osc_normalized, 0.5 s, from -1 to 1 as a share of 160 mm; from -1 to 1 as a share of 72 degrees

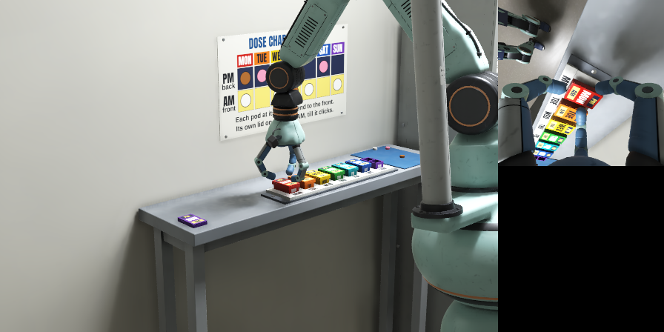R 399 141 899, 1 0 -100, 100 -1 1, 47, tips 0 -32 133, 27 16 132, -27 16 133. Base. Camera -861 1261 1416, 75 -60 -28, -63 -78 -2

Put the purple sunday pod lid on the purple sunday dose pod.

[-0.006, 0.678, 0.013, 0.003, 0.005, 0.006, 0.33, 0.000, 0.000, 0.000, 0.000, 0.000, 0.000, 0.000, 0.000, 0.000, 0.000, 0.000, 0.000]
